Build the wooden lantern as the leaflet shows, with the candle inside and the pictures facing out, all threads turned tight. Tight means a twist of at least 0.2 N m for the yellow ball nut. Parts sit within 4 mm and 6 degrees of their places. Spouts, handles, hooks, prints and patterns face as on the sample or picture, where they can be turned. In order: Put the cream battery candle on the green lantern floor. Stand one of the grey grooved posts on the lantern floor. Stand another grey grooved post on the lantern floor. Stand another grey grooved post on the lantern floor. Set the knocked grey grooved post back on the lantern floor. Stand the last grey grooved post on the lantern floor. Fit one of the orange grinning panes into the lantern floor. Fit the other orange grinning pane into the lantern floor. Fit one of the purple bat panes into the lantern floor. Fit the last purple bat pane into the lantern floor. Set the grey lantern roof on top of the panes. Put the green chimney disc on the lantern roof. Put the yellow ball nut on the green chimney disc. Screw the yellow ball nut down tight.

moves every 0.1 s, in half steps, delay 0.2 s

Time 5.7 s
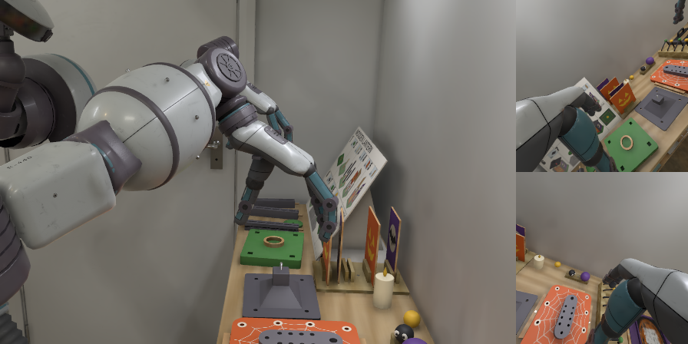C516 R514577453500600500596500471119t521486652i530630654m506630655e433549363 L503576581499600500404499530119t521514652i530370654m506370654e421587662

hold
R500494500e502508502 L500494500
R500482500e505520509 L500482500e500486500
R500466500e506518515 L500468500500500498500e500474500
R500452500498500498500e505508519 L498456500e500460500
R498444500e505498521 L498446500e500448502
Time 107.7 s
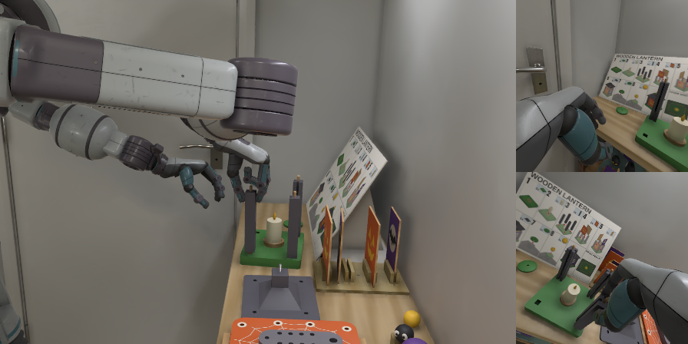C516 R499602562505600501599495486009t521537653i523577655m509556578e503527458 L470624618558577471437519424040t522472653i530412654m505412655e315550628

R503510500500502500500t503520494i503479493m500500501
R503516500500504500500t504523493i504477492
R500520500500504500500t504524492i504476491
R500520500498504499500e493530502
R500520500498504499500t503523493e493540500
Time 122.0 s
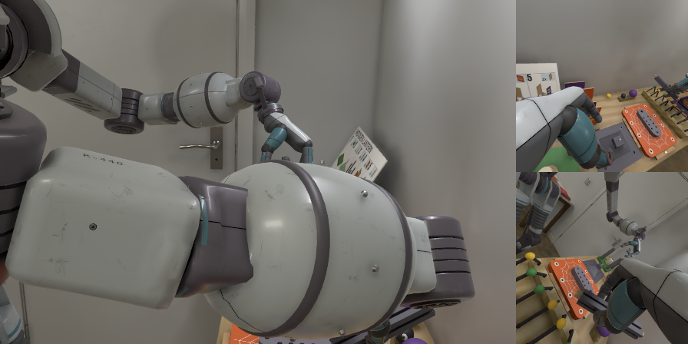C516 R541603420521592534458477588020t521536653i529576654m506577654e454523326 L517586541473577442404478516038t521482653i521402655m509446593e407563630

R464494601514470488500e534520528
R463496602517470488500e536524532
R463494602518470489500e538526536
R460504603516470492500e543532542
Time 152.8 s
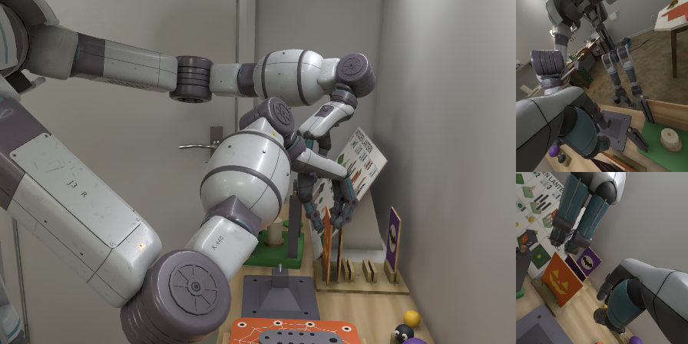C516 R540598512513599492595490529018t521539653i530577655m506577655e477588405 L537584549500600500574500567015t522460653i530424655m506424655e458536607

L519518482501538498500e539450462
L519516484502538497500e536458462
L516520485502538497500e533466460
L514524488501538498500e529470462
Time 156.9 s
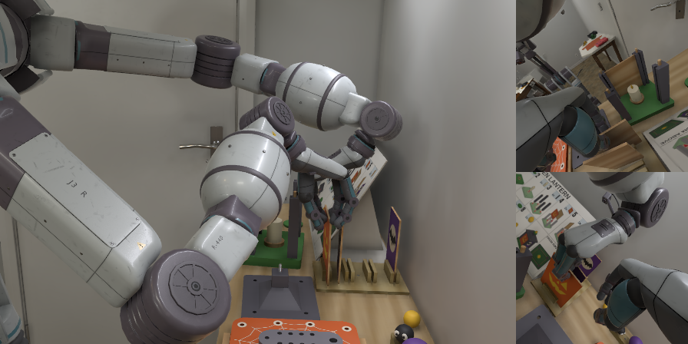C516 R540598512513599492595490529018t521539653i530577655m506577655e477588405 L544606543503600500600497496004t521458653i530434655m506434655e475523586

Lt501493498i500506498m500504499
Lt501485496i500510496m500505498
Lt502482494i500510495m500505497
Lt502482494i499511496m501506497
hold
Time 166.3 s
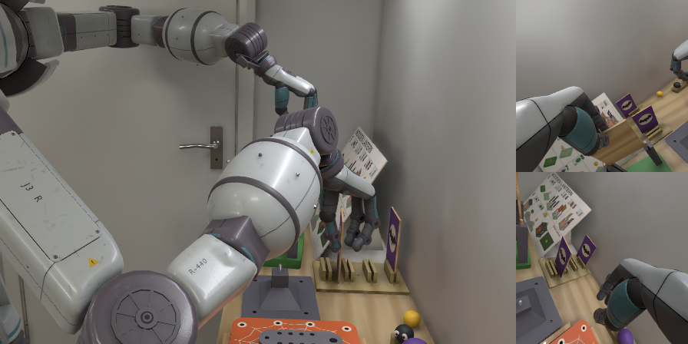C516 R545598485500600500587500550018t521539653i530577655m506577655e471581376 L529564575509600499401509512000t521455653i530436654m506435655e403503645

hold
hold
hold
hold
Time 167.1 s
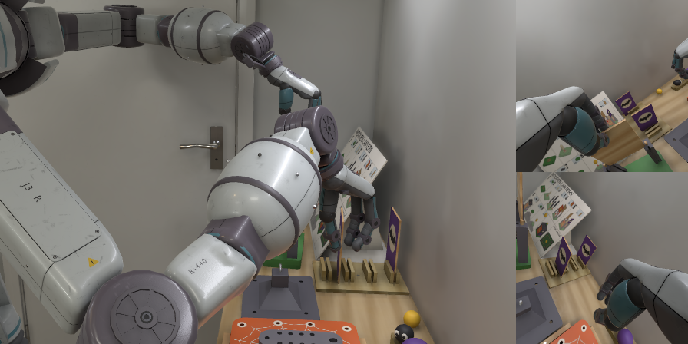C516 R545598485500600500587500550018t521539653i530577655m506577655e471581376 L530565575506600500401506512000t521455653i530436654m506435655e406503644

hold
hold
hold
L497516500500500497500
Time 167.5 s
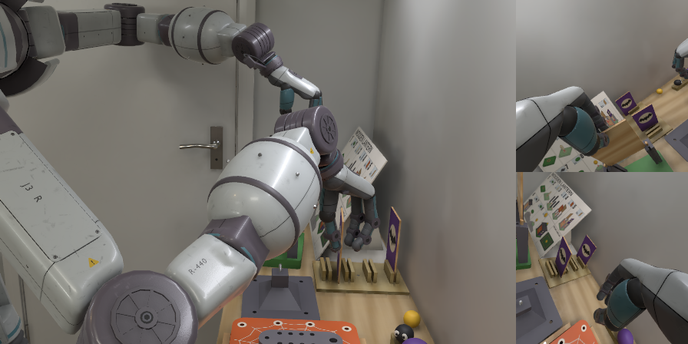C516 R545598485500600500587500550018t521539653i530577655m506577655e471581376 L531565575506600500401506512000t521455653i530436654m506435655e406502644

L494534501
L494554501500500497500
L499564502
L499572502
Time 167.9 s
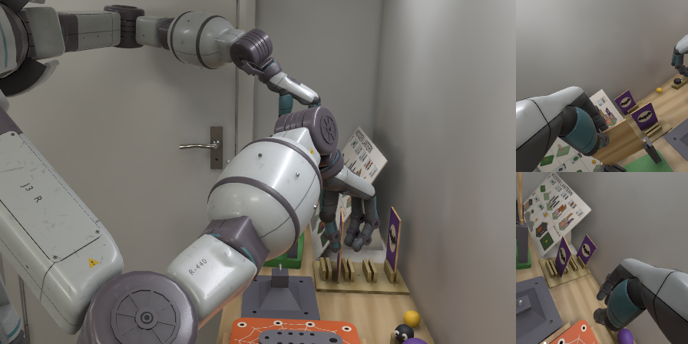C516 R545598485500600500587500550018t521539653i530577655m506577655e471581376 L530570575507600499401507512000t521455653i530436654m506435655e405503644

L500574500e507520498
L500574500e510518497
L500572500e511522496
L500572500e510526497
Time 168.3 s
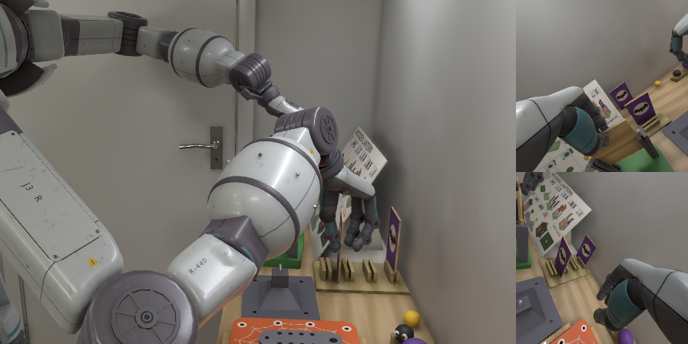C516 R546598485500600500587500550018t521539653i530577655m506577655e471581376 L530587575508600499401508512000t521455653i530436654m506435655e407509644

L502558501e508522496
L500544500e507516498
L500530500
L500522500
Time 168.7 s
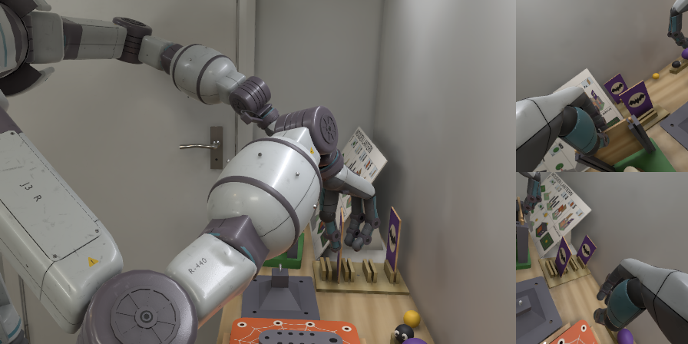C516 R545598485500600500587500550018t521539653i530577655m506577655e471581376 L530599575508600499401508512000t521455653i530436654m506435655e409513643

L500518500
L500512500
hold
hold
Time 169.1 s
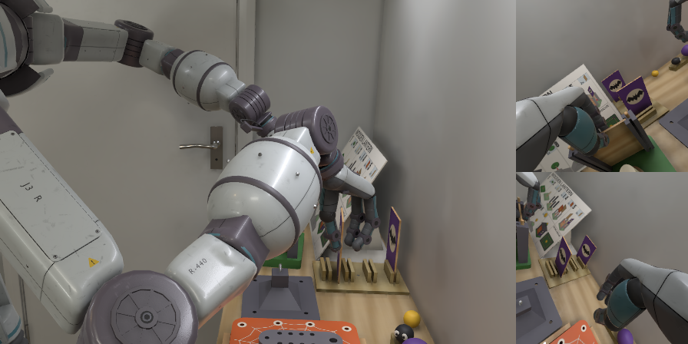C516 R545598485500600500587500550018t521539653i530577655m506577655e471581376 L530603575508600499401508512000t521455653i530436654m506435655e409515643

hold
hold
hold
R522490514501504498500 L502502501t501492498i500506498m500503499
R544480531502510497500 L503500500t500499500i500501500m500501500
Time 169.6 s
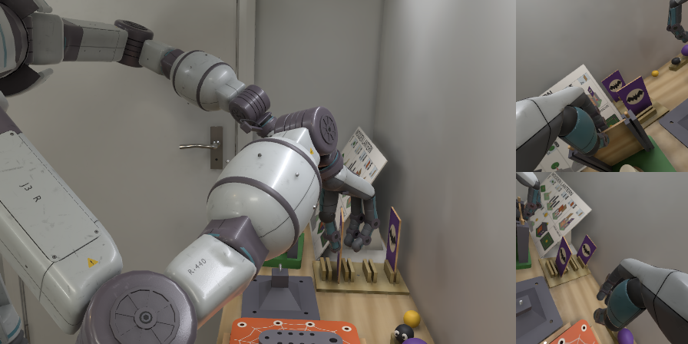C516 R545598485500600500587500550018t521539653i530577655m506577655e471581376 L530603575508600499401508512000t521455653i530436654m506435655e410515643

R564472548502516494500 Lt500501500i500499500m500499500
R570470560503522492500
R566472575503524490500 Lt500500499i500499500m500499500
R556478585504524488500 L500494500t500500499i500498500m500498500
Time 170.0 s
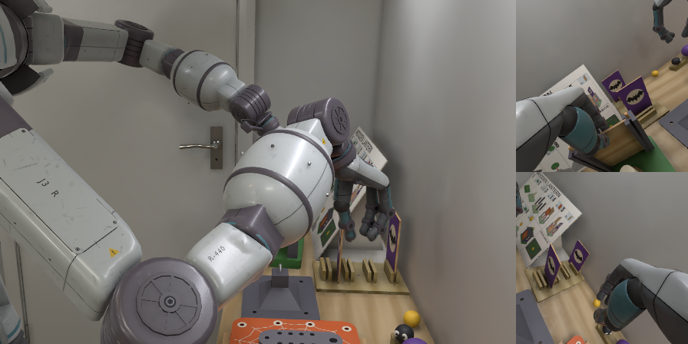C516 R557593494503600502591497540018t521539653i530577655m506577655e478580389 L530603575508600499401508512002t521457653i530435655m506434655e410515643

R545490594504524488500e530496597 L500472500t500504500i500495500m500495500
R534498598502524487500e524496601 L502444501t500507500i500490500m500490500
R529502602501524486500e518498606 L502416504i500491500
R526508605502524487500e513498610 L505410514500502503500t500502500
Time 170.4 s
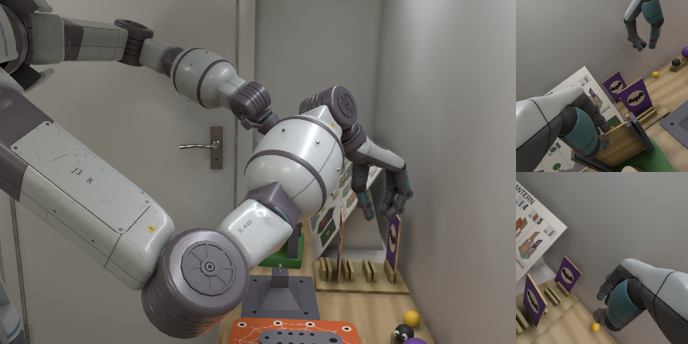C516 R567591510509600503596490526018t521539653i530577655m506577655e484580404 L530599575508600499401508512008t521460653i530432655m506431655e409515643

R530510603501524488500e509492612 L511444548501502506500t500499501
R536512599501524488500e508484613 L518490586500504507500t500497501
R546518595500524487500e506478612 L521520606t500497500
R554520585500524487500e504472608 L520528607499504504500
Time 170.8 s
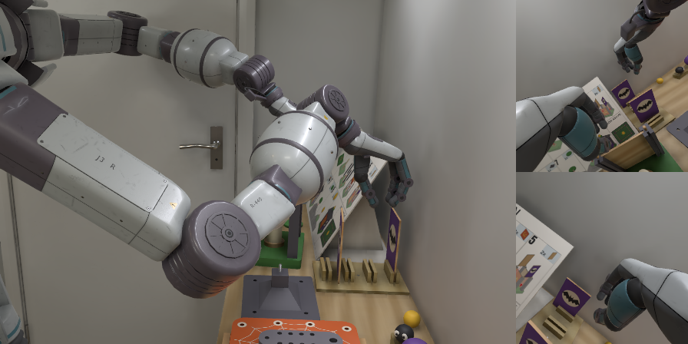C516 R574591531517598501598483508018t521539653i530577655m506577655e487578427 L532585582506600500401506513019t521463653i530424655m506424655e407508644

R541526558498520489500 L516534605501504506500
R526530529500514490500 L513540600502502504500
R518528509m500506501 L510552593502502504500e504512498
R516522502m500507501 L514562585502504504500e510512497
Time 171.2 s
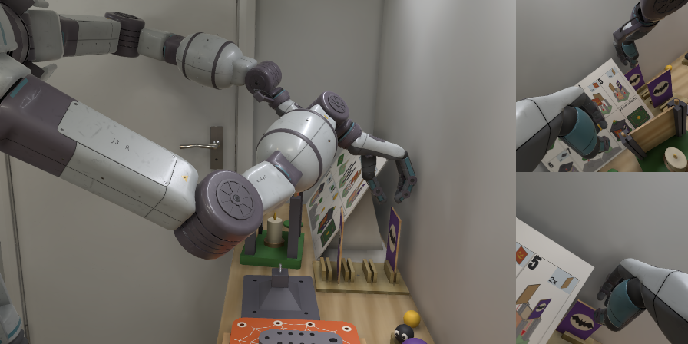C516 R582595546525597497597475493016t521539653i530577655m506572653e488573449 L536591604502600499401502516016t521461653i530424655m506424655e404509645

Rm500508501 L514558565502502504500
Rm501510502 L510552543
R514512495m501511503 L508528523
R514512495500498507500m501512503 L506514509
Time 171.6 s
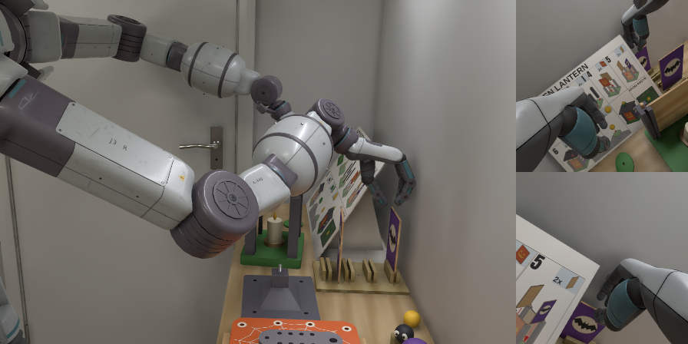C516 R583597547529596497595471491015t521539653i530577655m505572653e486574451 L536603620499600500402499518016t521461653i530424655m506424655e405512644

Rm501513503
Rm501513502
Rm500513502
Rm500513502
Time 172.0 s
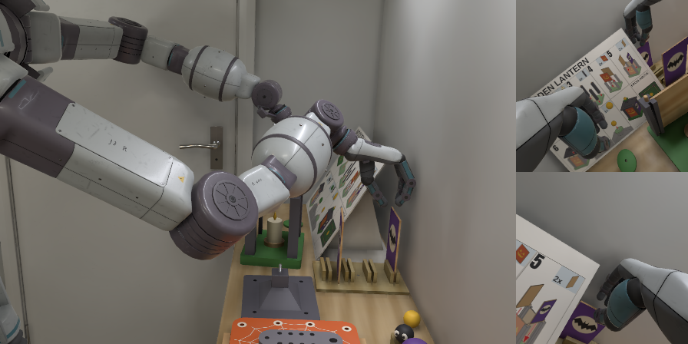C516 R583597547530595497595470490017t521539653i530577655m506574654e486574451 L537605622499600500402499518016t521461653i530424655m506424655e406513644

R517508498m500513502
Rm501514502
hold
Rm501514503
Rm501514503
Rm500515503
L507506500
L507508500
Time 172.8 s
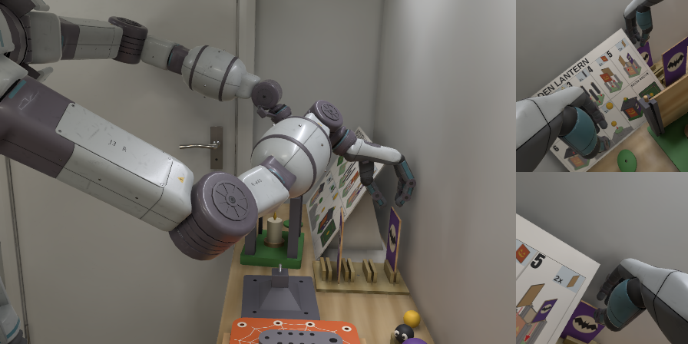C516 R582598547530595498595470489018t521539653i530577655m506577655e486575451 L537605622499600500402499518016t521461653i530424655m506424655e406513644

L507508500
Rm501514501
hold
hold
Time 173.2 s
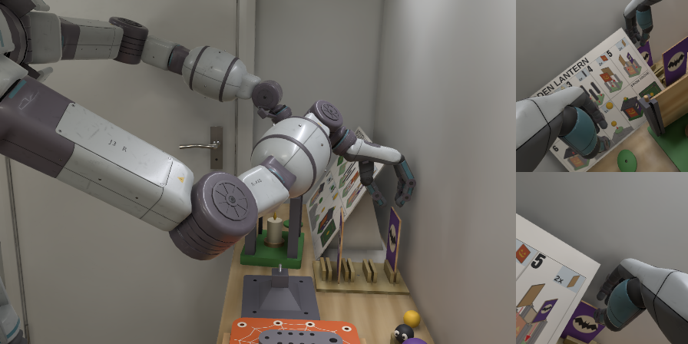C516 R582598547530595498595470489018t521539653i530577655m506577654e486575451 L537605622499600500402499518016t521461653i530424655m506424655e407513644

R508506499497496498500t500501500i500499500m500504501
R502508501495496484500t500506499i500496499m500499500
R499516502495496476500t501511497i500492498m500495499
R496524502496498472500t501515496i500490497m500493498
R497524500498498476500t500496501i500502501m500500501
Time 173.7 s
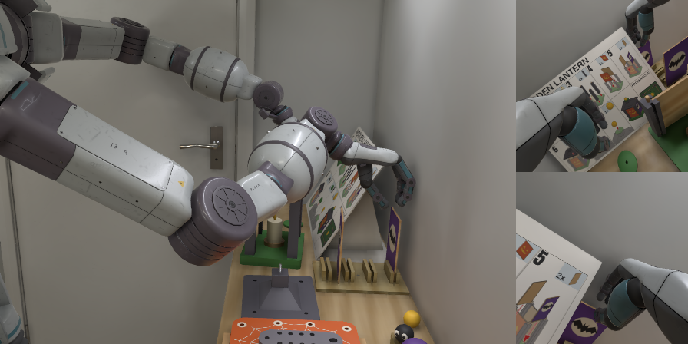C516 R583598547539592496592461491014t521542653i530575654m506577654e485576450 L538606622499600500402499518016t521461653i530424655m506424655e407513644

R498518499499498482500i500506502m500502501
R501510498498500489500
hold
hold
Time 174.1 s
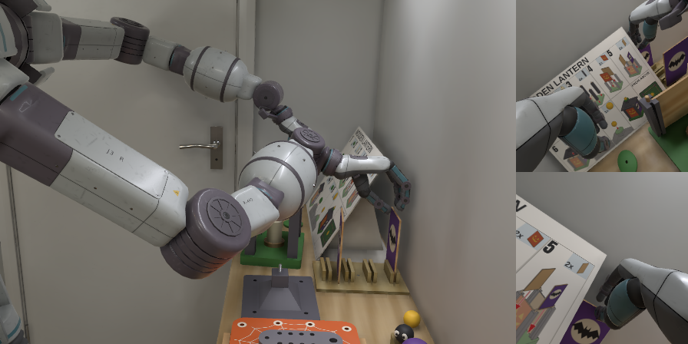C516 R583602547553585495584447492012t522542653i530575654m506575654e483580447 L538605622499600500402499518016t521461653i530424655m506424655e407513644

hold
hold
hold
hold
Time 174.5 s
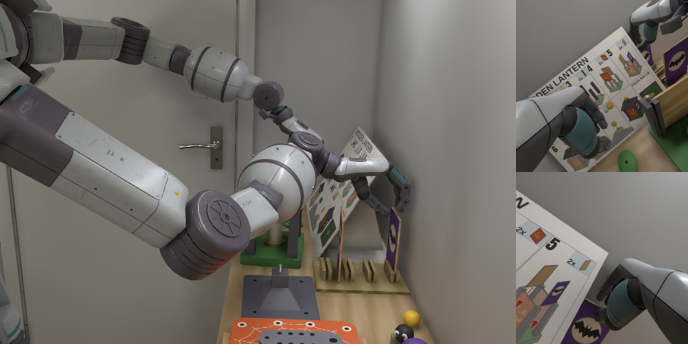C516 R583603548554584495584446492015t522541653i530575655m506576654e482581447 L538606622499600500402499518016t521461653i530424655m506424655e407513644

hold
R501508498500502500500e503496500
R501514498
R501516498500502500500
R500516500
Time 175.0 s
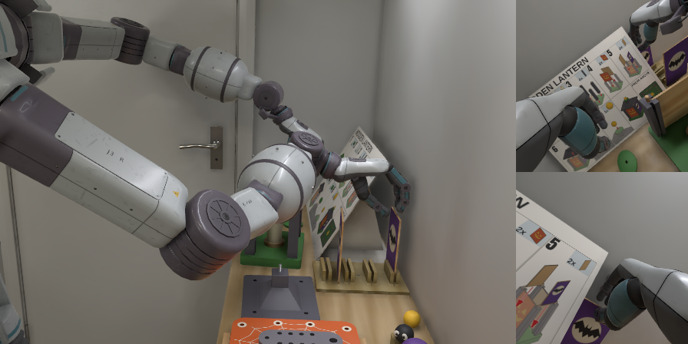C516 R583603547554584494584446492015t522541653i530575655m506576654e483581447 L538606622499600500402499518016t521461653i530424655m506424655e407513644

R500516500
R500516500500500503500
R500514500501500506500
R500510500
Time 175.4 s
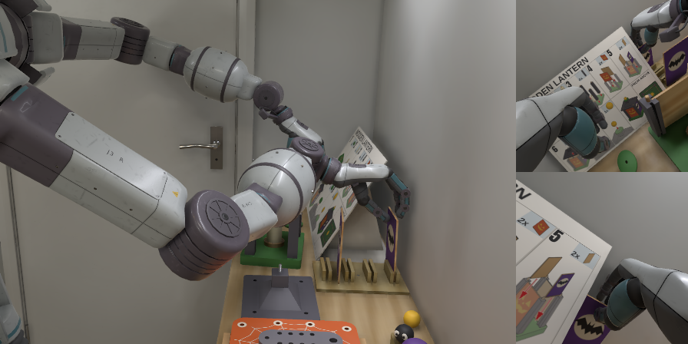C516 R583607547553584494584446491015t522541653i530575655m506576654e482581448 L538606622499600500402499518016t521461653i530424655m506424655e407513644

hold
hold
hold
R503498500501500506500t500501500i500498500m500498500
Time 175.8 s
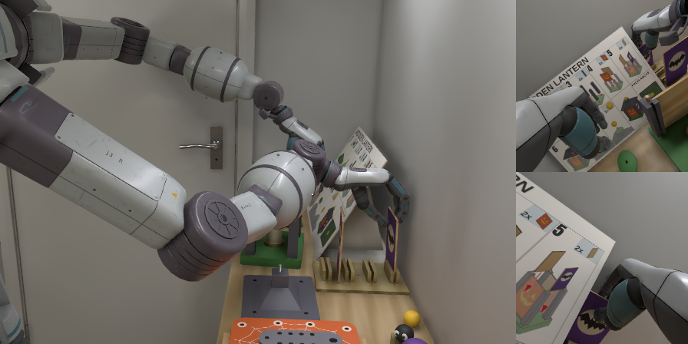C516 R583609547551586494585448491015t522541653i530575655m506576654e481582448 L538606622499600500402499518016t521461653i530424655m506424655e407513644

R503496500501500508500t500505500i500495500m500495500
R504492501502500511500i500494500
R503494500500500513500t500504500i500494500m500495500
R503494500502500514500t500504500i500494500m500499500
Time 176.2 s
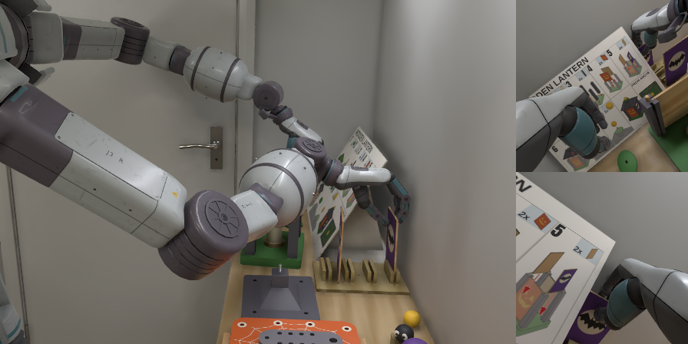C516 R584609547549587495587451491011t522542653i530574655m506573655e482581449 L538606622499600500402499518016t521461653i530424655m506424655e407513644

R503496500502500514500t499500500i500499500
R500496500502500511500t500506498i500496498m500498499
R499498502500500507500t501513495i500492496m500495497
R500498500t502516494i500489495m500494497
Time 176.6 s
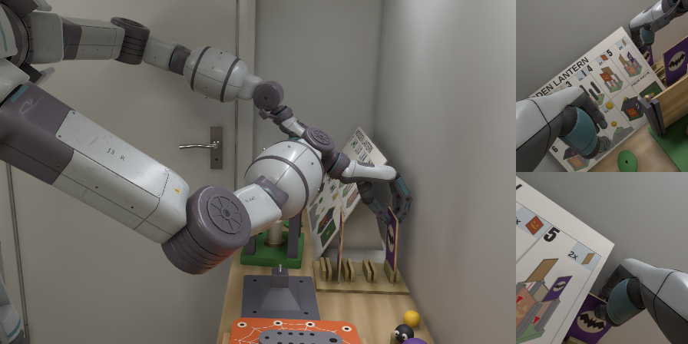C516 R584608547539592496591461490004t521545653i530568655m506571655e483579450 L538606622499600500402499518016t521461653i530424655m506424655e407513644

hold
Rm501494498
Ri499490496
R499498502
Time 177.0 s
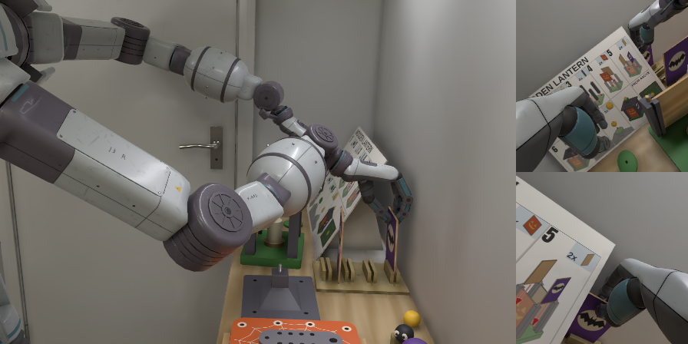C516 R584608547537593495592463490000t522548652i531567654m506570654e483579451 L538606622499600500402499518016t521461653i530424655m506424655e407513644

R497486500501500506500
R494472501503500512500
R493456502504500521500e517472510
R490452500503502530500e521460516
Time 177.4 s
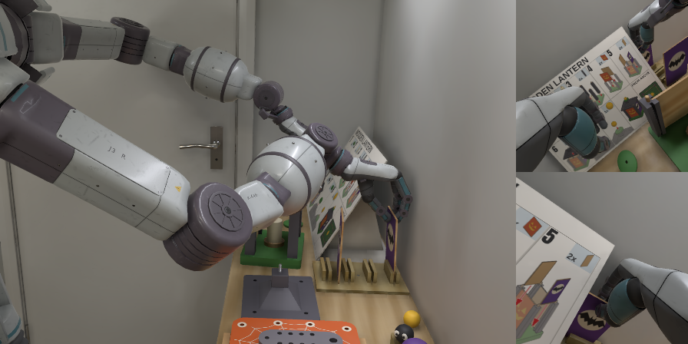C516 R584607547535593495593465490000t522548652i530567654m506570654e483579451 L538606622499600500402499518016t521461653i530424655m506424655e407513644

R487450500502500531500e528452513
R487452500502500527500e531450506
R493470500502500517500e522464501
R498488499e509484502
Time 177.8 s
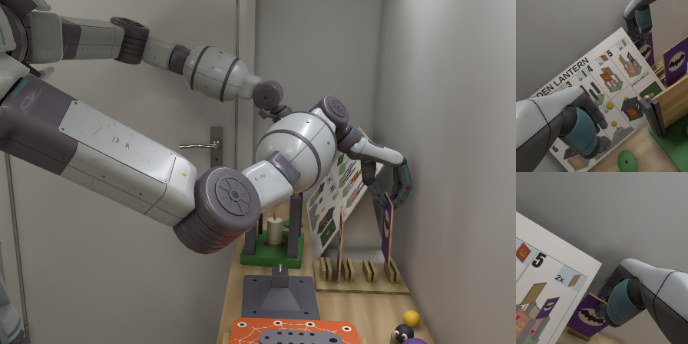C516 R580596548515599498598484489000t522548652i530567654m506569654e489569453 L538606622499600500402499518016t521461653i530424655m506424655e407513644

Re503498502
hold
R498496499
R490480493500492497500
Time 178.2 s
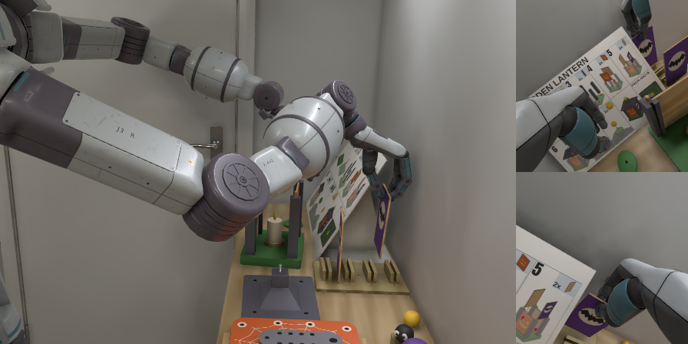C516 R579594548510599499599490489000t522548652i530567654m506569654e490567453 L538606622499600500402499518016t521461653i530424655m506424655e407513644

R479462484498484496500
R468442476500474493500
R462430474500468490500
R458428473500466490500e511500426
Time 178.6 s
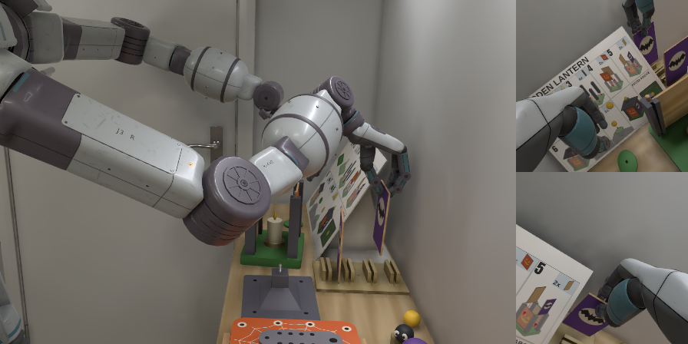C516 R577590546512599499599488495000t522548652i530567654m506569654e491568449 L538606622499600500402499518016t521461653i530424655m506424655e407513644

R455428476502464491500e511496426
R454428478503464490500e508496429
R451430478504464491500e505496434
R447430480504464491500e504494438
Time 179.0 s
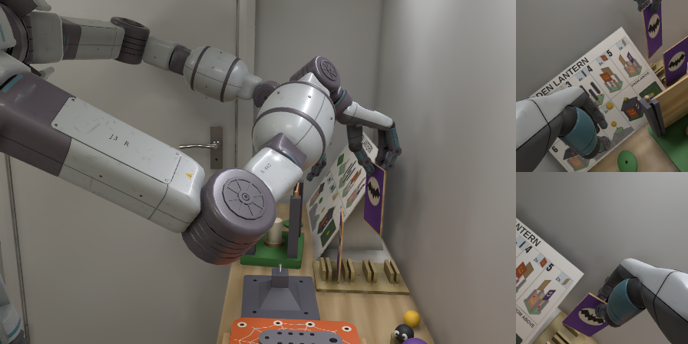C516 R569575541520598503596480518000t522548652i530567654m506569654e493568434 L538606622499600500402499518016t521461653i530424655m506424655e407513644

R444430481504464491500e504492441
R440436483506464492500e502492444
R438438486506464492500
R436440489508464493500
